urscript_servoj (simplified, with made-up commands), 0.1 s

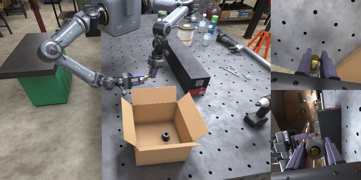R joints 63 73 -120 117 35 25 -33, 415 -165 169, 48 88 0, 0 0 -100, 44. L joints 97 2 -100 88 -71 11 73, 434 -97 176, -4 -17 -99, 96 -27 0, 23. Torso joints 729. Base. Camera 993 -750 811, -55 50 -67, 67 74 0
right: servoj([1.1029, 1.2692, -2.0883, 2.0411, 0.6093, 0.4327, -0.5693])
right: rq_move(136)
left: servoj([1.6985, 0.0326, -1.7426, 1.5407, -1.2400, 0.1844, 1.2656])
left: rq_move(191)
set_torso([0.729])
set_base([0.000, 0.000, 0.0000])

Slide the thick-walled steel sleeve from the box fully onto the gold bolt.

right: servoj([1.0939, 1.2276, -2.0729, 2.0462, 0.6097, 0.3883, -0.5778])
right: rq_move(163)
left: servoj([1.6982, 0.0341, -1.7416, 1.5409, -1.2386, 0.1849, 1.2645])
left: rq_move(255)
set_base([0.000, 0.000, -0.0002])
